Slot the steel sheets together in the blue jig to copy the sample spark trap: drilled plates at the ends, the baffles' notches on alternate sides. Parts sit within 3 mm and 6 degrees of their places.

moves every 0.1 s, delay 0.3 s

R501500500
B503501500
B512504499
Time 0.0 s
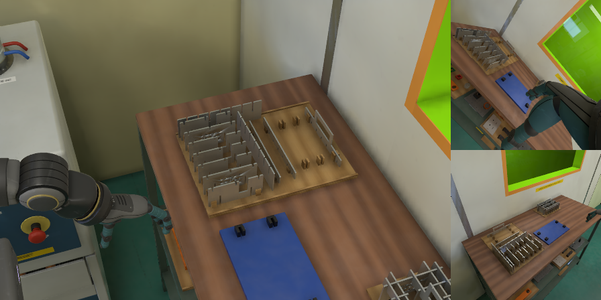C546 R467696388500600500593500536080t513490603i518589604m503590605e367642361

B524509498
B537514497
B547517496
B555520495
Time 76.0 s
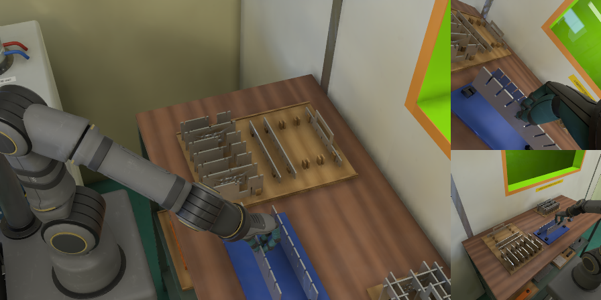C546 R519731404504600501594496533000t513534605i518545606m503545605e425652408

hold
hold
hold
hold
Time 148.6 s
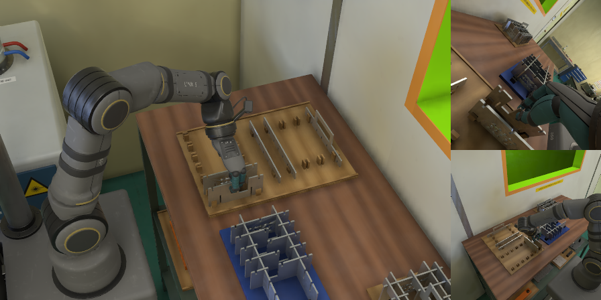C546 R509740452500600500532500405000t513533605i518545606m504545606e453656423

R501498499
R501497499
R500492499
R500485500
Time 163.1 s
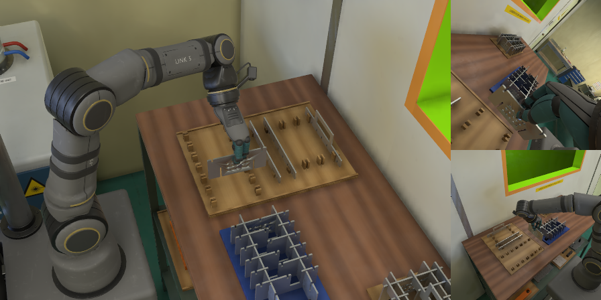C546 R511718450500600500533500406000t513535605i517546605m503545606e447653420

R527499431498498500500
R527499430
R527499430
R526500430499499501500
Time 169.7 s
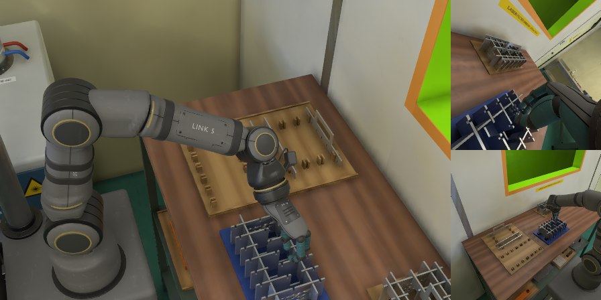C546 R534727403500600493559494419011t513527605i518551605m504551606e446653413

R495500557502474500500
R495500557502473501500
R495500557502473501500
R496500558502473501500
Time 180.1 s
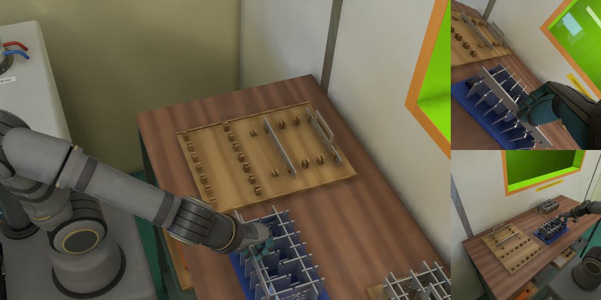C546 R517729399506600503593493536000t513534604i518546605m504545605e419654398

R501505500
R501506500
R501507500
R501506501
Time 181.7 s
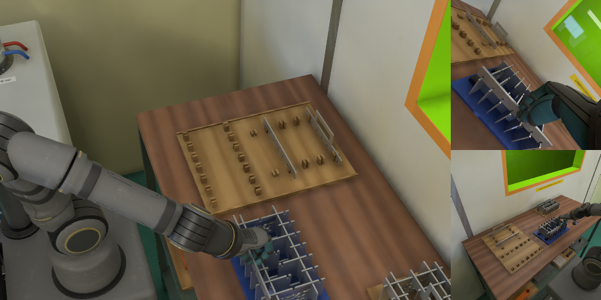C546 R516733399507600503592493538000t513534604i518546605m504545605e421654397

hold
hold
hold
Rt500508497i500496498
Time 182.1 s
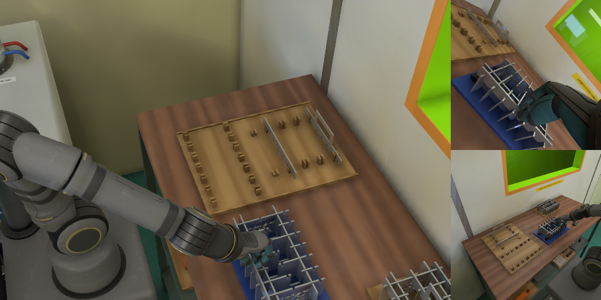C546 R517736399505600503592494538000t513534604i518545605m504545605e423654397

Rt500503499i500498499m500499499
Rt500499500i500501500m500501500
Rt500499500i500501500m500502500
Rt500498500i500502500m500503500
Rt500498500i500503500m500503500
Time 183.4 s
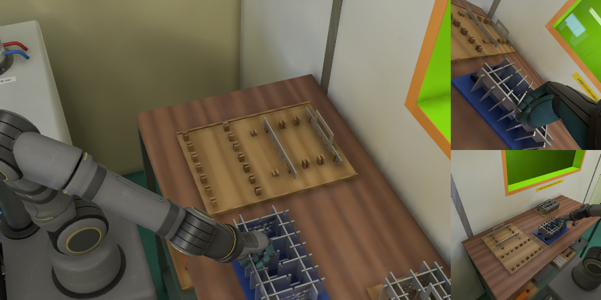C546 R517735399505600503592494538006t513531605i518550605m504549605e423654397

R514487558
R516493567500502501500m499499499
R516497572
R516499574500501501500
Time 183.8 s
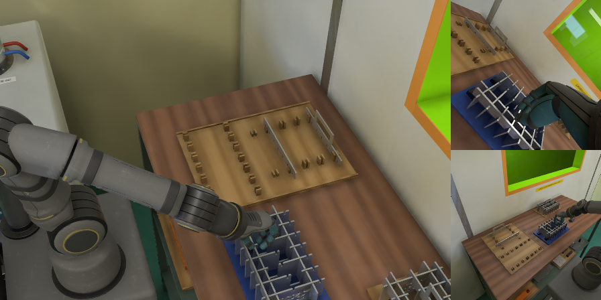C546 R519728408505600503592494538007t513530605i518549605m504550606e421654399

R517500574500501501500i500501500
R517500574500501501500
R517500574500502501500
R517500574
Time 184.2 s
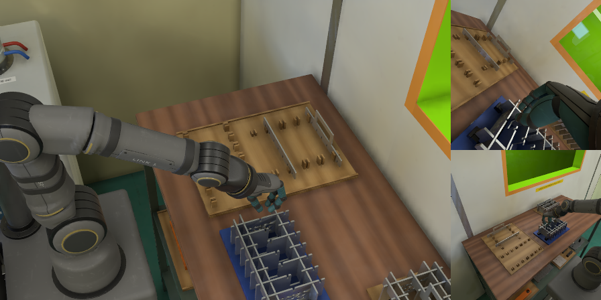C546 R523727429504600502593496536006t513530605i518549605m503549605e426652405

R517500574
R517500574501501500500
R517501574501502500500
R516506573
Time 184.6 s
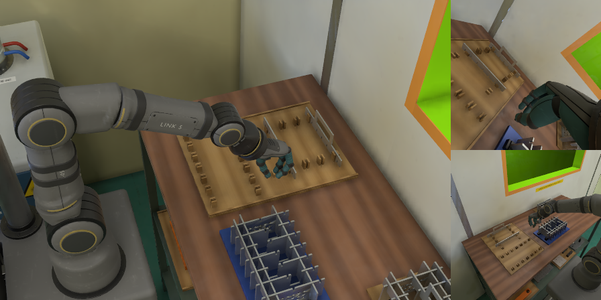C546 R529727454502600501594498535007t513530605i518550605m503549605e438652413

R516513569500502500500
R513525556
R510535542500501500500
R506538524
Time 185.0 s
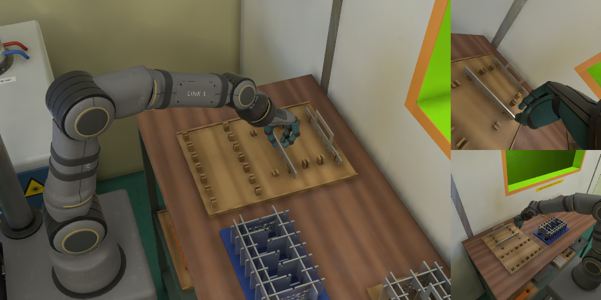C546 R534728474502600501594498534007t513530605i518550605m503549605e448653418

R503534512
R501523504
R501513500
hold
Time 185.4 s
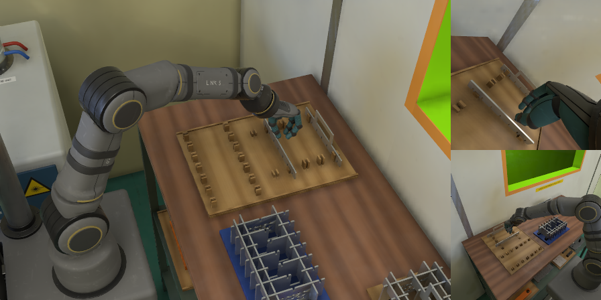C546 R537737487501600500595499533007t513530605i518550605m503549605e458658427

hold
R500500499
hold
R500500499t500498500i500501500m500502500
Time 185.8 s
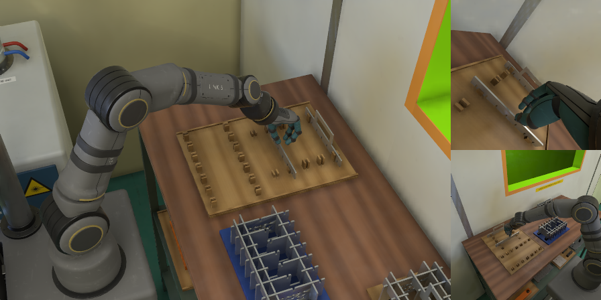C546 R537742487502600501595498533007t513530605i518550605m503549605e460660429

R500503498500500501500
R500506497
R500510497
R500512498
R500513499
R500511499
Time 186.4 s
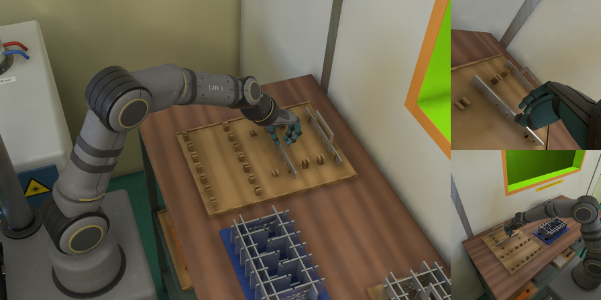C546 R537743487501600501595499533010t513528605i518551605m503551605e460660429

R500508499
hold
hold
hold
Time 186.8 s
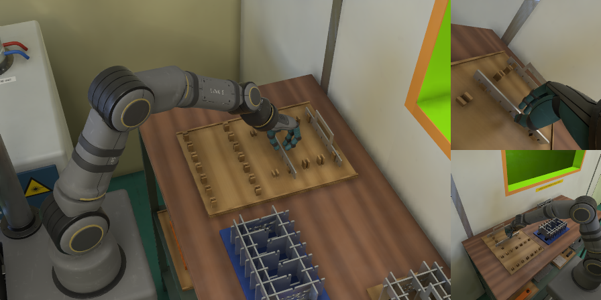C546 R537746487501600501595499533010t513528605i518551605m503551605e461661430

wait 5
Rt500505500i500496500m500496500
R500499499
Rt500505500m500495500
Rt500505500i500496500m500495500
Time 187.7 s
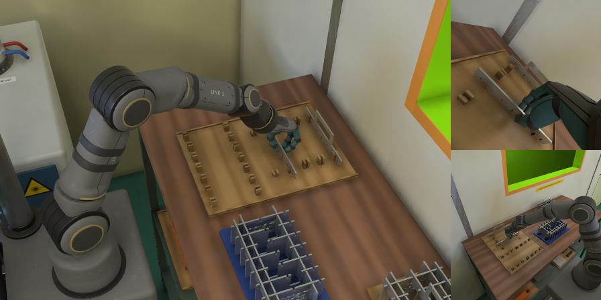C546 R536748487501600501595499533010t513528605i518551605m503551605e461661431

Rt500505500i500496500m500495500
Rt499500500i500496500m501500500
Rt500504498i500499499m501499499
Rt501508497i499497498m501497498
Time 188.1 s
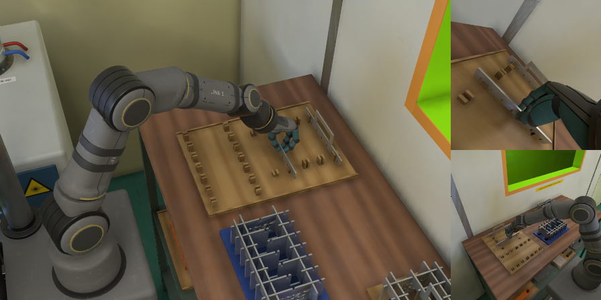C546 R536747486501600501595499533001t513532605i518547605m503546605e461661430

Rt501512495i499495497m500496498
Ri499494498
Rm500496498
hold
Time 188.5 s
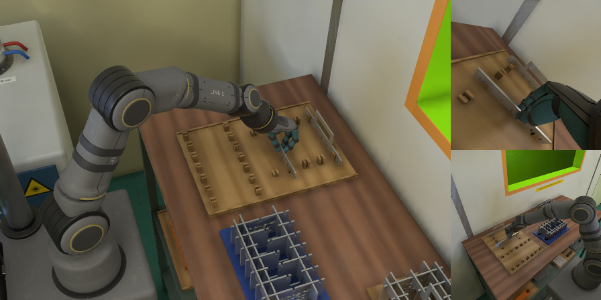C546 R536747486501600501595499533000t513533605i518546605m504546605e461661430

R501498499t501510497m500495498
R501497499
R501493499
R500488500
R500482500
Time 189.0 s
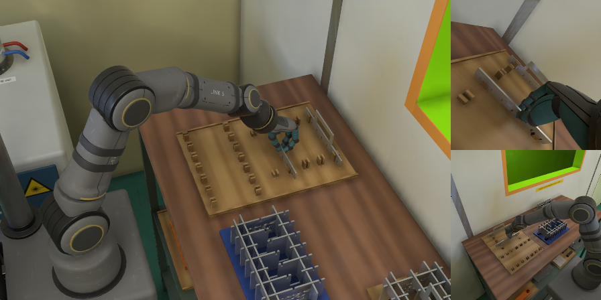C546 R536747486501600501595499533000t513534604i518545605m503546605e461661431

R500477500
R500475499
R500477499
R500483499
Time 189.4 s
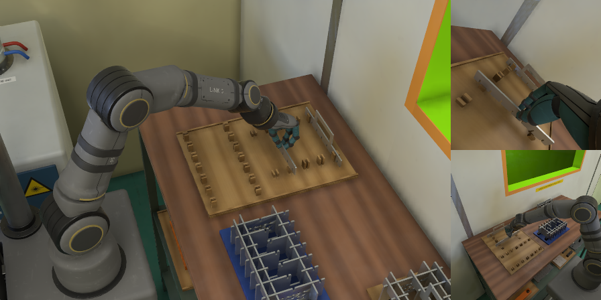C546 R536744487501600501595499533000t513534605i517546605m503545605e461660430

hold
hold
hold
hold
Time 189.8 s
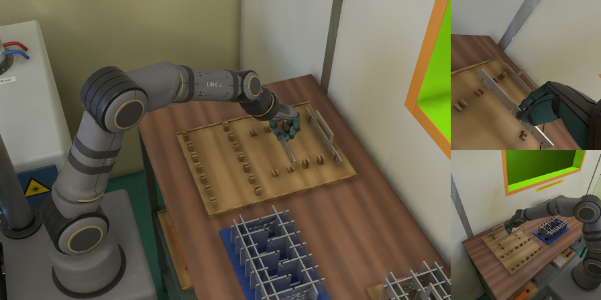C546 R536738486501600501595499533000t513534605i517546605m503545605e459659427

R500491499
R500482496
R501471489
R502465479501500500500
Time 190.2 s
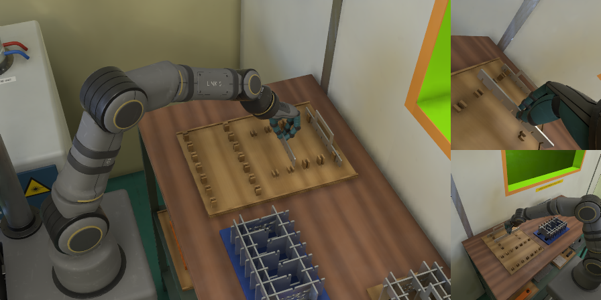C546 R537737486501600501595499533000t513534605i517546605m503545605e459658427

R503466463501499500500
R504472449502498500500
R504482438502498500500
R505490432502498500500
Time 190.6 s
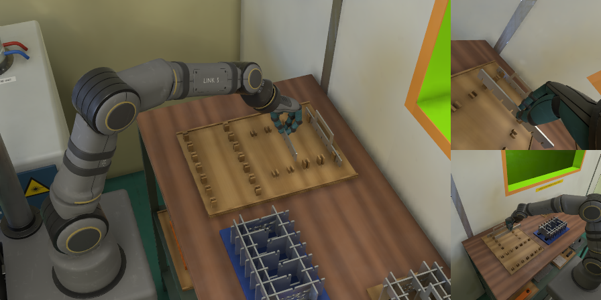C546 R537729483501600501595499533000t513534605i517546605m503545605e456657424

R505496430502498500500
R505498429502498500500
R506499429
R506499429502498499500
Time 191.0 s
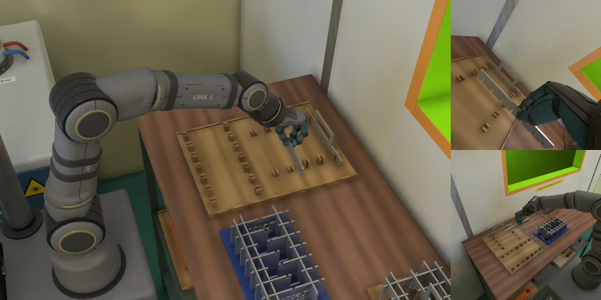C546 R538723465501600503594498535000t513534605i517546605m503545605e449653417

R505499429502498499500
R505500429502498499500
R505500429502498500500
R505501430502498500500
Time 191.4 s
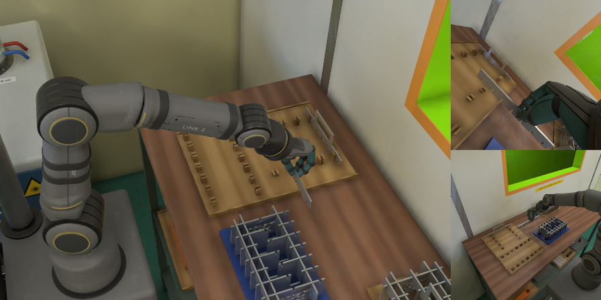C546 R539723443501600505593497536000t513534605i517546605m503545605e443652413

R505504435502498500500
R505508442
R504513456
R503516470500499500500
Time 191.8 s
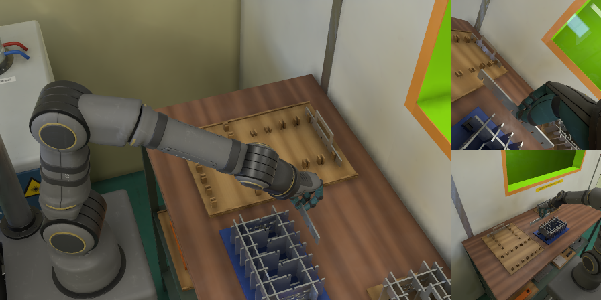C546 R541723422501600508592496538000t513534605i517546605m503545605e443652411

R501514484
hold
R500504497
hold
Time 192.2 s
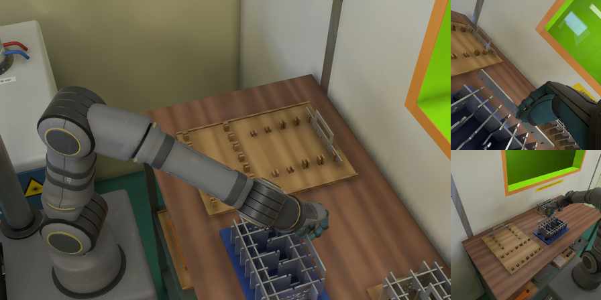C546 R542728408501600509592495539000t513534605i517546605m503545605e448653408

hold
Ri500493497m500497498
hold
hold
hold
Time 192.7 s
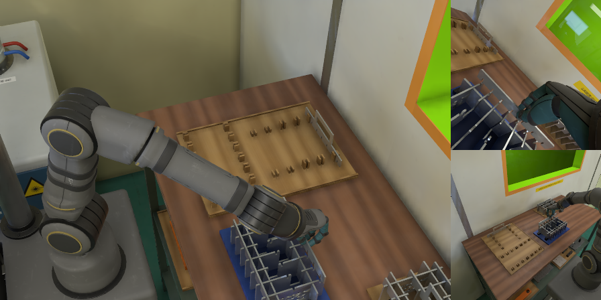C546 R542729408501600509592495539000t513534605i517546605m503545605e448653408

hold
hold
R501500501501501500500
R501501501
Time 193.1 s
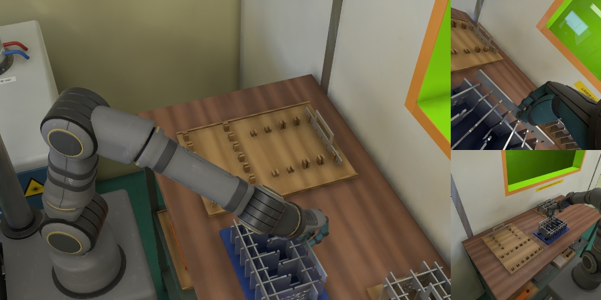C546 R542729408501600509592495539000t513534605i518545605m503545605e448653408

R501502500501502500500
R501502500501502500500
R500503500
R500504500
R500506500500501500500
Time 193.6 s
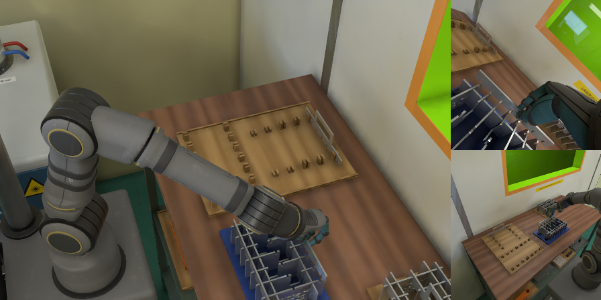C546 R542729408501600509592495538000t513534605i518545605m503545605e448653408

R501506500
R501506500
R500506500
hold
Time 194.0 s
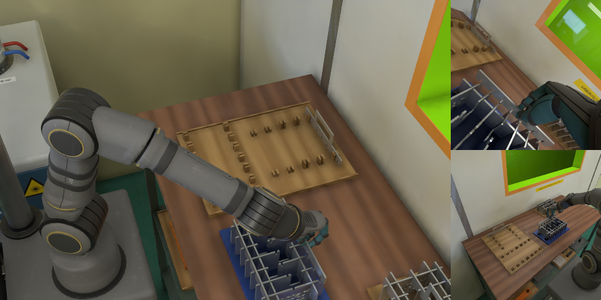C546 R542730408502599510593495537000t513534605i518545605m503545605e449653408

hold
hold
hold
R501503499
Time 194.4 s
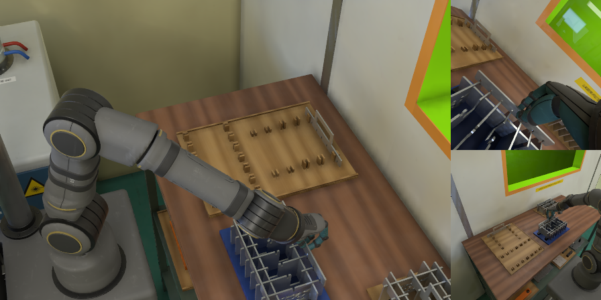C546 R542732408502600510593495536000t513534605i518545605m503545605e449653408

R501506499
R501509499
R501509500501500501500
hold
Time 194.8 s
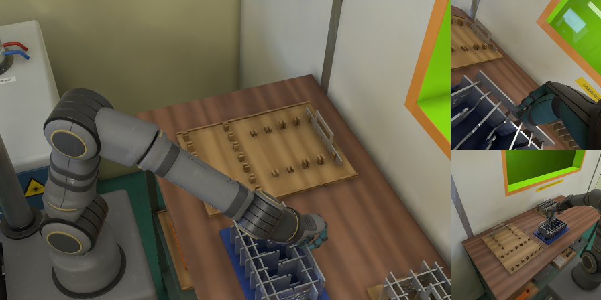C546 R542733408502600510593495536000t513534605i518545605m503545605e450653408

R501503500
hold
Rm501498499
hold
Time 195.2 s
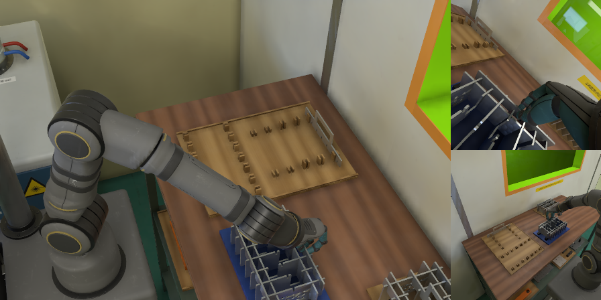C546 R542735408501599510593495536000t513534605i518545605m503545605e451654407

hold
R501501500t500505499i499497499m500499500
Rt499500500i500499500m499500500
Rt500499500i500501500m499501500
Rt500499500i500502500m500502500
Rt500498500i500503500m500503500
Ri500503500m500503500
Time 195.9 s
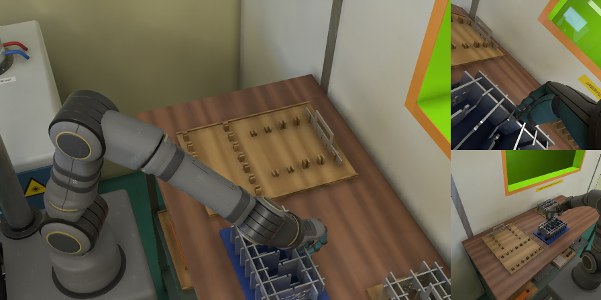C546 R542736408501599511593495536000t513533605i518546605m503546605e451654407

Rt500498499i500501500m500503500
hold
hold
hold
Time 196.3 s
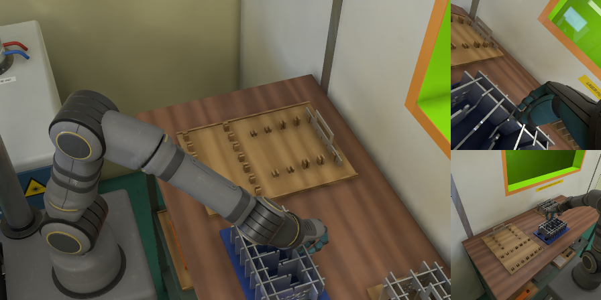C546 R542736408501599511593495536005t513531605i518549605m503548605e451654407

R500495499
R500487500
R502479507m500499500
R505475520499500500500
R508478536i500501500
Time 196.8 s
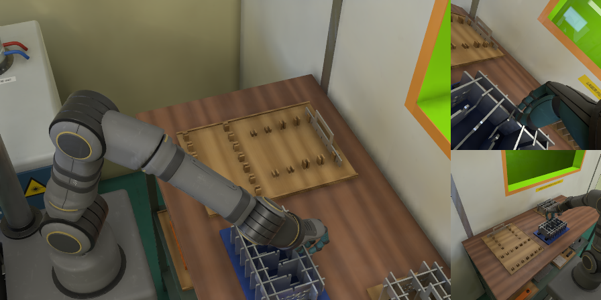C546 R542736408501599511593495536006t513530604i518548605m503550605e451654407

R512484551498501500500
R514491562498501500500
R515495568498501499500
R516498571498501499500
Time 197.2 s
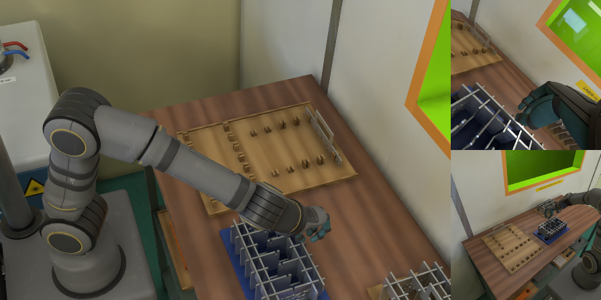C546 R543729412501599510593496536006t513530604i518548605m503549605e449653408

R516499572498501499500
R516499572498501499500
R516499572498501499500
R516499572
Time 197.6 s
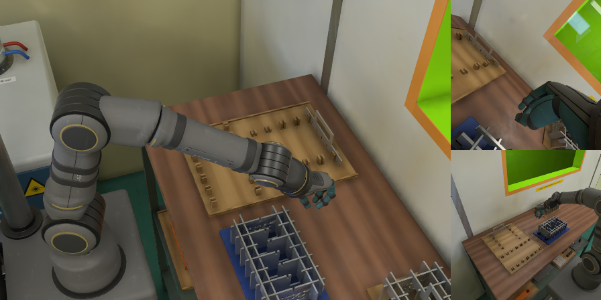C546 R547727431501600507593496536006t513530604i518549605m503549605e450654412

R516500572498501500500
R516500572
R516500571498502499500
R516500571
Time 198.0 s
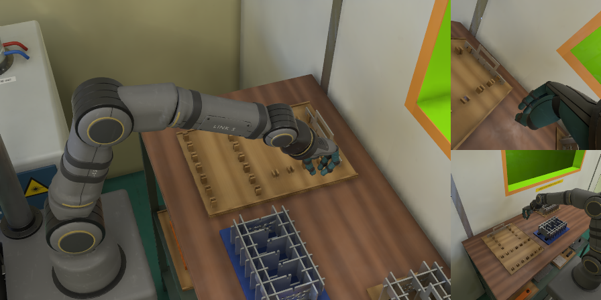C546 R552727453501600505594497535006t513530604i518549605m503549605e457656417

R515501571498501499500
R515504568498501499500
R513508562
R511513550499501499500
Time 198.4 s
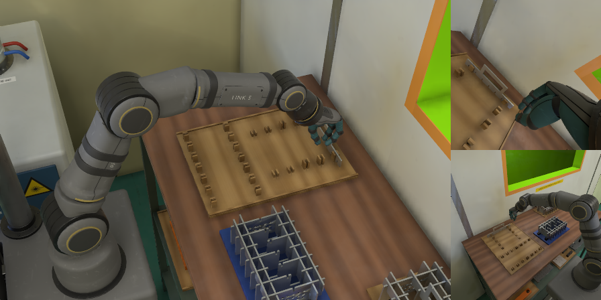C546 R558727477501600503594498533006t513530604i518549605m503549605e467664431

R507518534
R504518519
hold
R501506503
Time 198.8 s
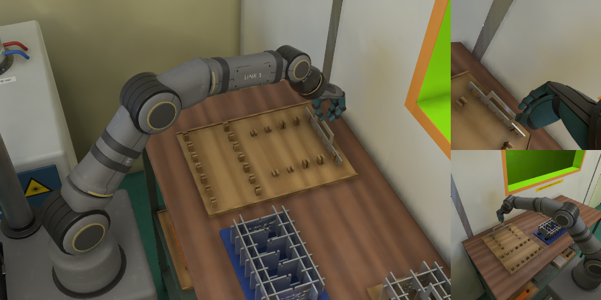C546 R562729494501600501594498533006t513530604i518549605m503549605e472672440

hold
hold
hold
hold
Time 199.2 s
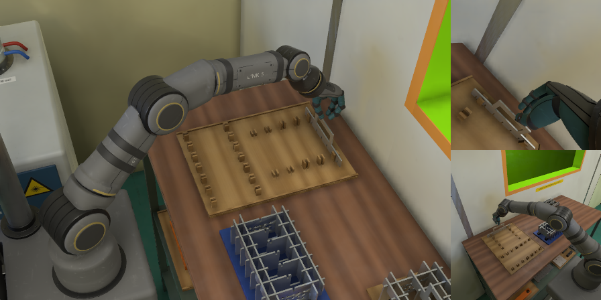C546 R563733499502600500595498532006t513530604i518549605m503549605e474676444

hold
R500499498
hold
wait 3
R501503498500500501500t500498500i500502500m500502500
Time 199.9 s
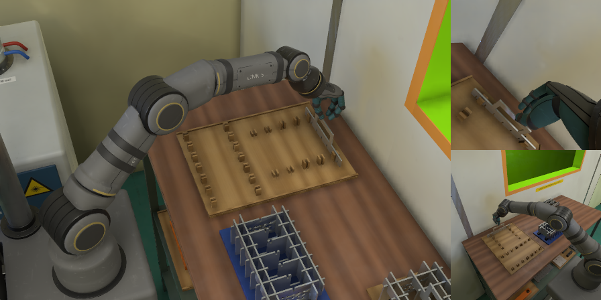C546 R563734499502600500595498533006t513530604i518549605m503549605e474676444

R501507498500500502500
R501511498
R500513499
R500513499
R500511499
R500508499
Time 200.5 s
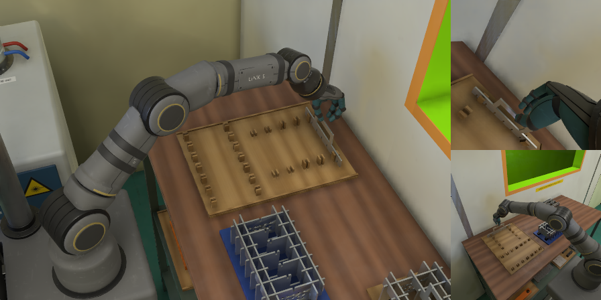C546 R563736499501600500595499532010t513528604i518551605m503551605e475677444

hold
hold
hold
hold
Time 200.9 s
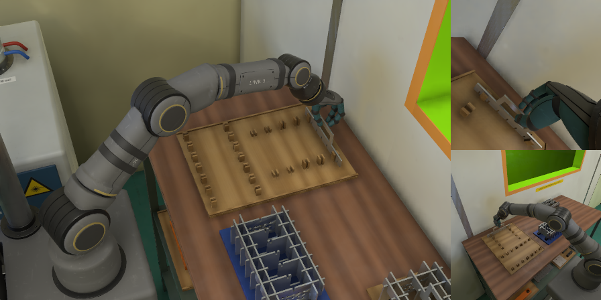C546 R563739499500600500595499533010t513528604i518551605m503551605e475678444

Rt500502500i500498500m500498500
Rt500504500i500495500m500496500
Rm500496500
Rt500504500i500495500m500495500
Rt500504500i500495500m500495500
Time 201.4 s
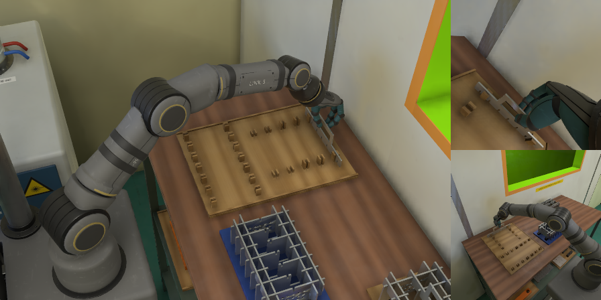C546 R562740499500600500595499533009t513528604i518551605m503550605e475678444

Ri500495500m500495500
Rt500501499i499499499m500500499
Rt501506498i499497498m500499499
Rt501510496i499495497m501498498
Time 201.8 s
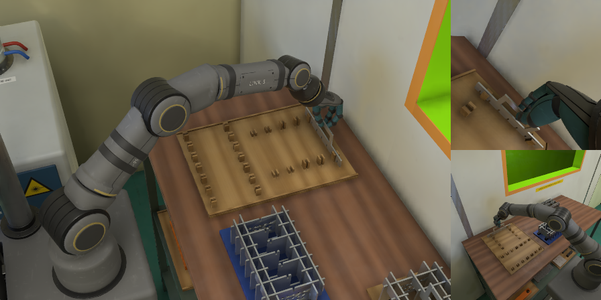C546 R563739499501600500595499533001t513532605i518545606m503545606e475678444

hold
Rt501510497i500493498m501497499
Rt501509497
Rm500496498
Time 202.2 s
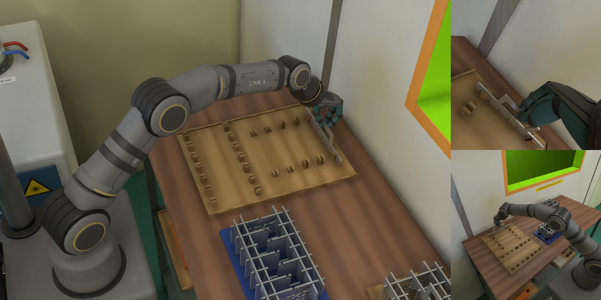C546 R563740499500600500595499533000t513533604i518545605m503545605e475678444

R500498499
R500496499
R500490499
R500484499
R500478499
R500475499
